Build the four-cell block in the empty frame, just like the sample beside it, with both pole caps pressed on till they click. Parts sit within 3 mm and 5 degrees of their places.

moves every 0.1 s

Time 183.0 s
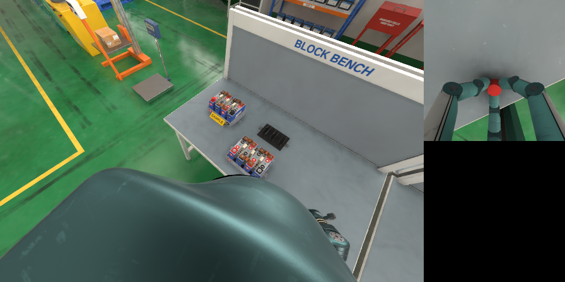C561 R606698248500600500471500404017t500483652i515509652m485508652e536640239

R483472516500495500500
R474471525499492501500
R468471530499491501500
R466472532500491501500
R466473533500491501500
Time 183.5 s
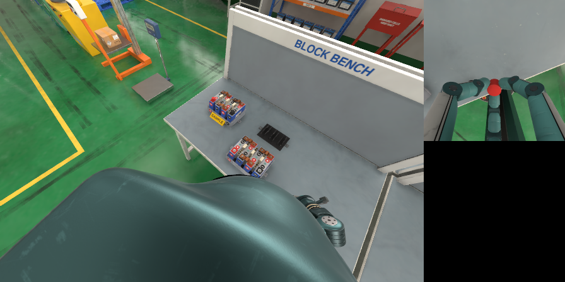C561 R593683261500600499484499401017t500483652i515508652m485508652e527643243

R467473532500490502500
R467474533500490502500
R466475534500491502500
R466478536500491501500
R466481537500491501500
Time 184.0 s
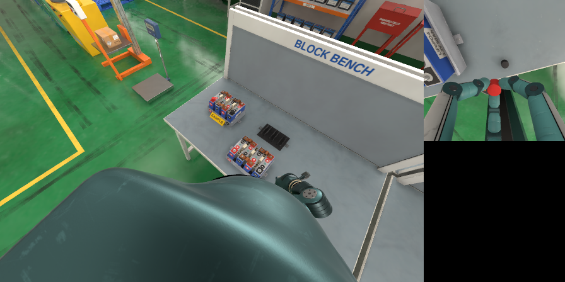C561 R575669279499600498502498400017t500483652i515508652m485508652e521644246

R465485539500492501500
R466489541501494501500
R467493542502494500500
R468496543501494500500
R468498544501494500500
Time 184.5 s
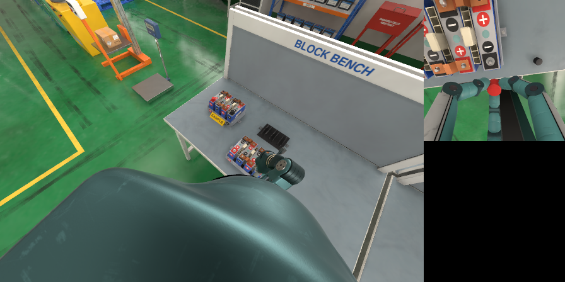C561 R556663301499600498515498401017t500483652i515508652m485508652e518644251

R468499544502495500500
R468501543502495500500
R468502543501495500500
R469504542501495500500
R471506540501495500500i487494494m514493492
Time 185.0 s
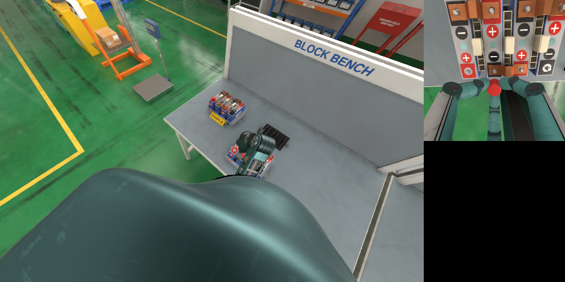C561 R539664324500600499525499403017t500483652i515508652m485508652e517643259

R479509530501496500500
R487511518
R495508507
Ri487494493m514493492
R500500499i487494493m514493492
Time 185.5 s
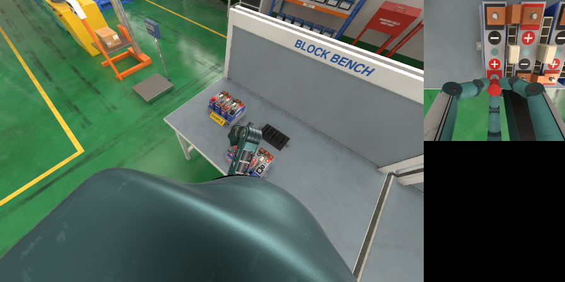C561 R532668333500600500528500404017t500483652i515509652m485508652e516642263

Ri487494494m514493493
R500501500i487494494m514493493
R501504501i487494494m514493493
R502507501i487494493m514493492
R502508500i487494493m514493492
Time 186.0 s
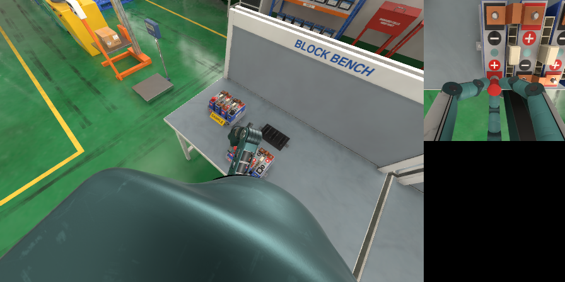C561 R532670333500600500528500404017t500483652i515509652m485508652e516642262

R501507500i487494493m514493492
R500507500i487494494m514493493
R500506500t500511495i487494494m514494493
R500504500i487494494m514494493
Ri487494494m514494493
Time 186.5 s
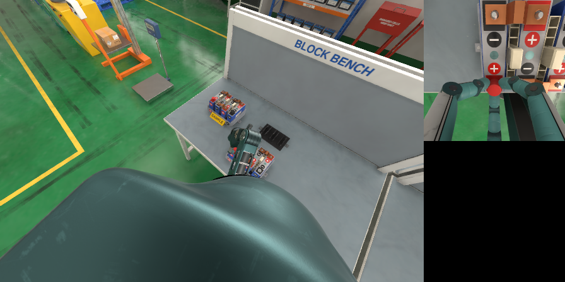C561 R533672334500600500528500404017t500483652i515508652m485508652e515643261

Ri487494494m514494493
Ri487494494m514494493
Rt500508497i490496496m511495495
Rt500503499i497499499m504498499
Rt500499500i501500500m499500500
Rt500499500
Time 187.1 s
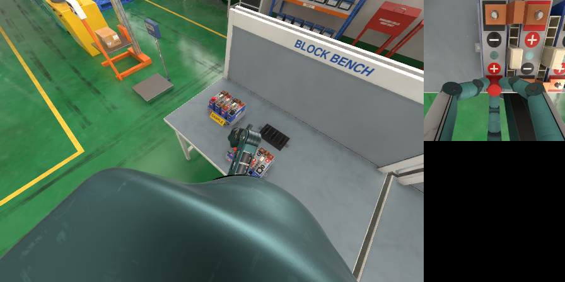C561 R533672334500600501528500404019t500482652i516509652m484509653e515643261

Rt500498500i501501500m499501500
Rt500498500i502501500m498501500
Rt500496500i503502500m497502500
Rt500497500m497502500
Ri502501500
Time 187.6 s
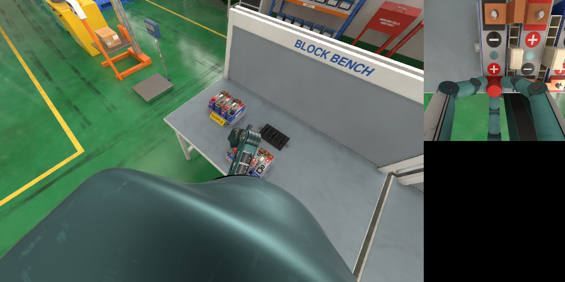C561 R533673333500600500528500404027t500478652i519511652m481511652e515643261

Rt500499500i502501500m498501500
hold
hold
R500498500
R500494500
R500490500t500502500i498499500m502499500
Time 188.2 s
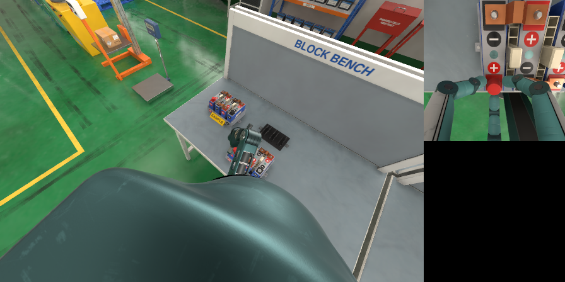C561 R533671333500600500528500404030t500477652i520512652m480512652e515643261

R500487500t500508500i493496500m507496500
R500488500t500505500i497498500m503498500
R500492500t500511495i486492493m515492492
Rt500502500i499499500m502499500
Rt500502501i498499501m502499501
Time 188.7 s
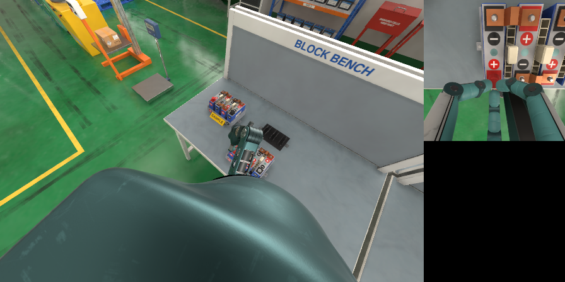C561 R533667333500600500528500404010t500486651i511507650m489506650e516642263

hold
Rt500502501i498499501m501499501
R500501500t500513493i484491490m516491490
R500503500t500501500i499500500m501499500
R500506500t500506497i493496496m507496496
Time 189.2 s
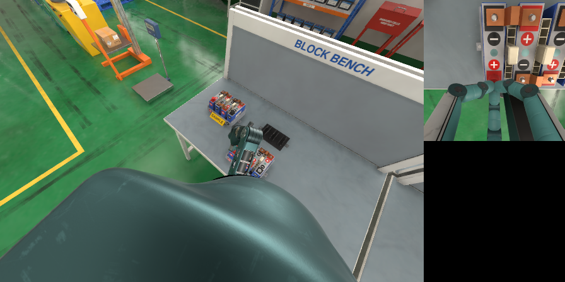C561 R533668333500600500528500404002t500490651i508504650m492504650e516642263

R500506500t500499501i501500501m500500501
R500506500
R500507499t500507497i491495495m509495495
R500509499t500506497i492495495
R500512499
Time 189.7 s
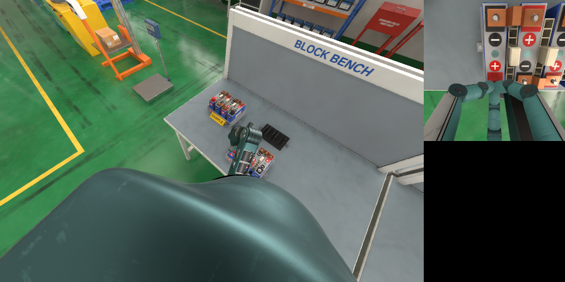C561 R533669335500600501528501404000t500492650i506504649m494504649e516642263

R501513499t500505498i493496496m507496496
R501513498t500505498m508496496
Rt500507497i490494494m510494494
Rt500508497i489494494m511494494
Rm511494493
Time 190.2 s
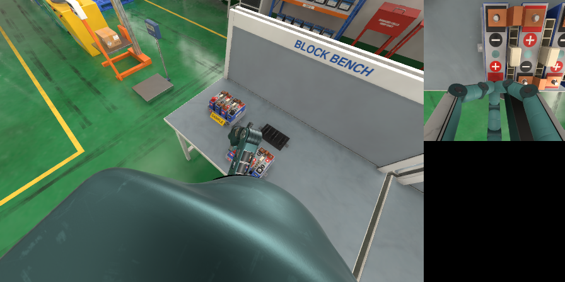C561 R533669335500600502528502404000t500493649i506504649m494503649e516643263

R501511498
R501505498t500502499i495497497m505497497
R501498498498500500500t500491502i506503501m494503501
R501496498t500485503i513508503m487508503
R501495499t500486503i513508503m487508503
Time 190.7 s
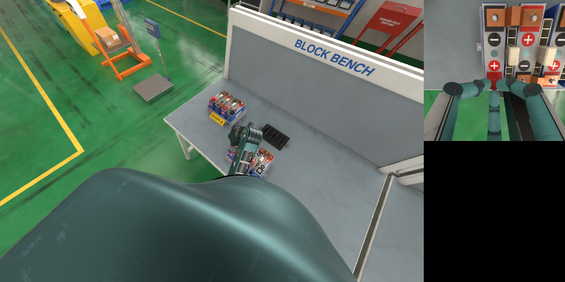C561 R532668333500600500528500404017t500482652i514508651m486508651e516642262

hold
Rt500497500
hold
hold
R500504501
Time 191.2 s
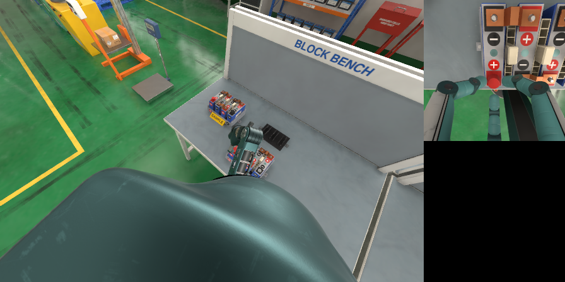C561 R533668333500600500528500404030t500477652i520512653m480512652e516642263

R500507500
R499511499
R500513500
R500509500
hold
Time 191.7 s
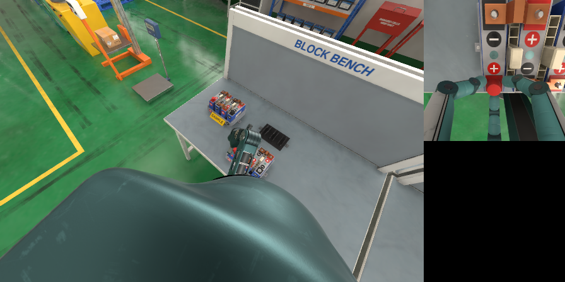C561 R533673333500600500528500404030t500477652i520512653m480512652e515643261

hold
Rt500503500i497499500m502499500
Rt500505500i496497500m504497500
hold
Rt500505500i495497500m505497500
Rt500500499i495497500m505497500
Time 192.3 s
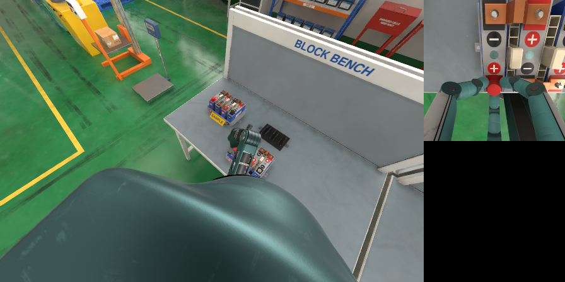C561 R533673333500600500528500404021t500481653i516509653m484509653e515643261

Rt500499500i499500500m505497500
Rt500504499i496498498m504498498
Rt500506498i496497497
Rt500505498m504498497
R500499500
R500498500
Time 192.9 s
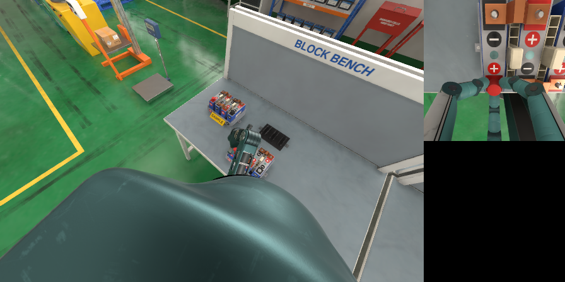C561 R533673333500600500528500404019t500481652i515509653m485509653e515643261

hold
R500498500
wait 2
R500499500t500503499i496498498m503498498
R500500500t500501500i499499500m501499500
Rt500499500i501500500m499500500
Rt500498500i501501500
Rt500498500i502501500m498501500
Rt500497500i502501500m498501500
Ri503502500m497502500
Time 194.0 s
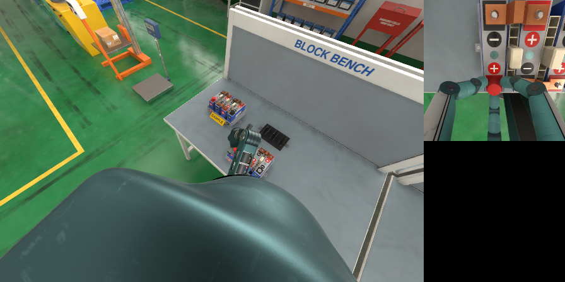C561 R533672333500600500528500404025t500478653i518510653m482510653e515643261

Rm497502500
R500498499
R501489498t500494500i506503500m494503500
R504480495
R513479482499501500500t500495500
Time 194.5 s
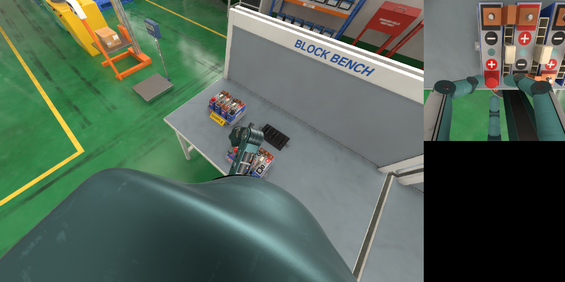C561 R534667331500600501528500404039t500472653i524514653m476514653e516642262

R523482468499503500500
R530487460499504500500
R532492457499504500500
R533499456499504500500
R533504457499505500500
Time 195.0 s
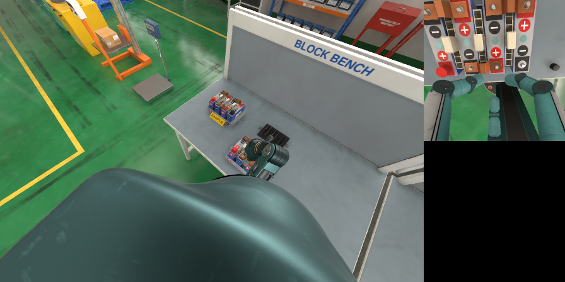C561 R550662310500600500521500402041t500471653i525514653m475514653e518644255

R533509457499505500500
R533513458500505500500
R533517459500505500500
R531520460499505499500
R530525461499504499500
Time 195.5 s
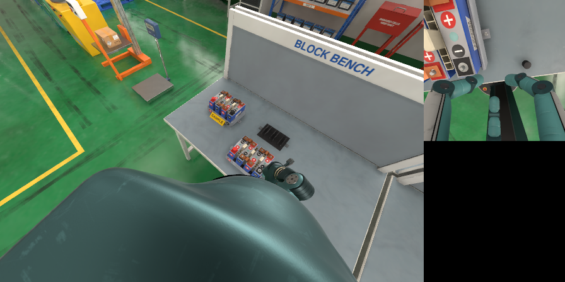C561 R567671287500600500512500401041t500471653i525514653m475514653e517645247

R529529463500504499500
R527531465500504499500
R524531468499503500500
R519529476499502500500
R512524486500502499500
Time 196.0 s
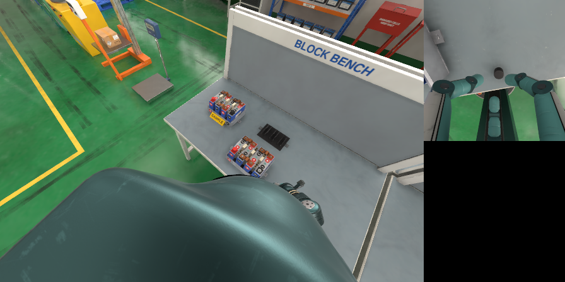C561 R580687271499600501506501400041t500471653i525514653m475514653e518644244

R505514493
R501505498
hold
hold
hold
hold
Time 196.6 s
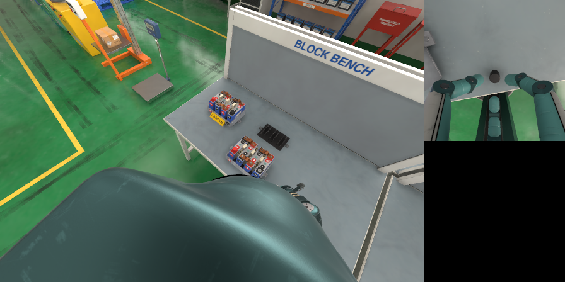C561 R581689270500600501505501400041t500471653i525514653m475514653e517645244

R499511500499500500500
R499523499t500503500i497498500m504498500
R499525499t500509500i492495500m508495500
R500520499t500513500i489494500m511494500
R500512500t500503499i496498498m504497498
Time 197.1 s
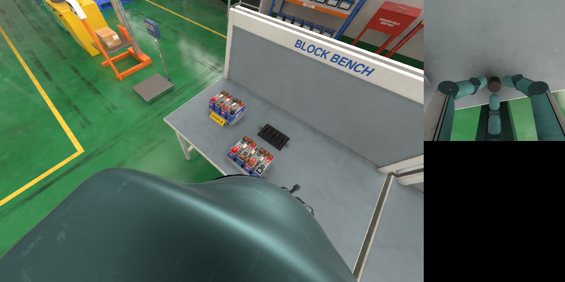C561 R581699270500600500505500400026t500479653i519511653m482511653e516645244

Rt500507497i491495496m509495496
Rt500502500i499499500m501499500
Rt500505499i494497498m506497498
Rt500508497i489494495m511494495
Rt500511495i485492492m515492492
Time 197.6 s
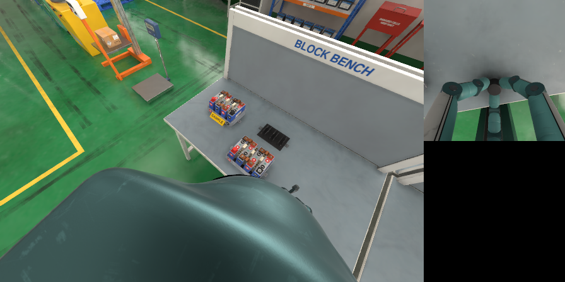C561 R581700270500600500505500400018t500482652i515509652m485509652e516645244

hold
hold
R500490500
R500480501
R499469504500501500500
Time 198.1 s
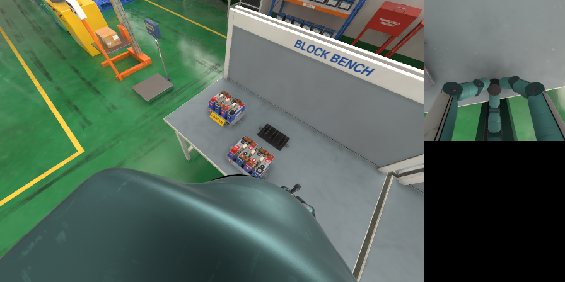C561 R580694270500600500505500400017t500483652i515509652m486508652e516645244

R496462508500502500500
R492459516500503500500
R488460523500504501500
R484467531500503501500
R482474536500503500500
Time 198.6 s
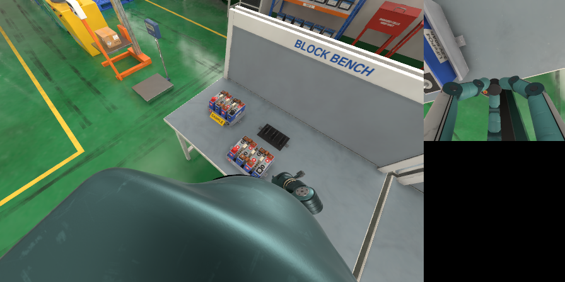C561 R574674282500600500500500400017t500483652i515509652m486508652e518644246

R480480540500503500500
R479484542500503500500
R480488540501503501500
R482490535501503501500
R487497525
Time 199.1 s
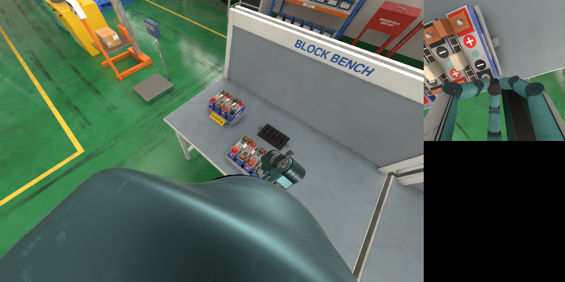C561 R564666302500600499494499400017t500483652i515509652m486508652e519644250

R492504515
hold
R499501501
hold
hold
R501505500
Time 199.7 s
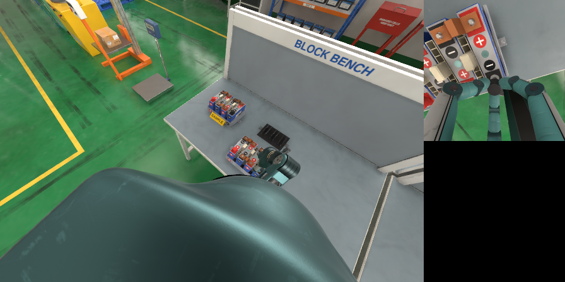C561 R563668305500600500494500400017t500483652i515509652m486508652e518644251

R501509499501501500500i486493493m514493493
R501509499i486493493m514493493
R501507500i486493493m514493493
R500506500i486493493m514494493
R500506500i486493493m514494493
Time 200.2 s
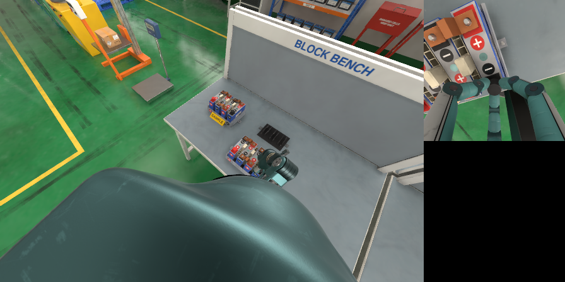C561 R563672305500600501493501400017t500483652i515509652m486508652e516644250

R500504500i486493493m514494493
Ri486493493m514494493
Ri486494493m514494493
Ri486494493m514494493
Rt500507497i489495495m511495495
Rt500502499i496498499m504498499
Rt500499500i501500500m499500500
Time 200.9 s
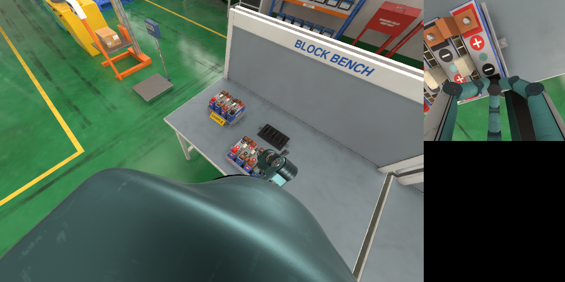C561 R563672305500600501493501400018t500483652i515509652m485508652e516644250

Rt500499500i501501500m499501500
Rt500498500i502501500m498501500
Rt500498500i502501500m498501500
Rt500496500i503502500m497502500
Rt500497500
